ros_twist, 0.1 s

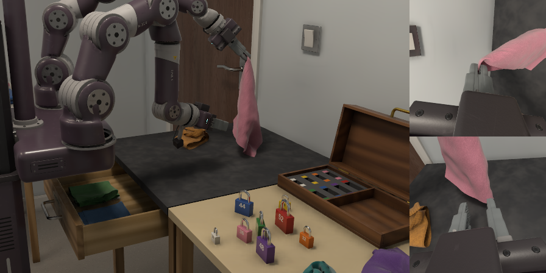R 494 -74 947, 90 24 -37, 26 -97 0, 29. L 623 -1 1143, 70 -21 -69, -67 16 -73, 3. Base. Camera -203 -1276 1363, 45 84 -31, 88 -47 2

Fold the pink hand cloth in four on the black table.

right_twist: {linear: {x: -0.004, y: 0.004, z: 0.020}, angular: {x: 0.02, y: -0.05, z: 0.00}}
right_gripper: {position: 0.029}
left_twist: {linear: {x: -0.005, y: -0.001, z: 0.055}, angular: {x: -0.16, y: 0.08, z: 0.26}}
left_gripper: {position: 0.005}
cmd_vel: {linear: {x: 0.000, y: 0.000}, angular: {z: 0.00}}
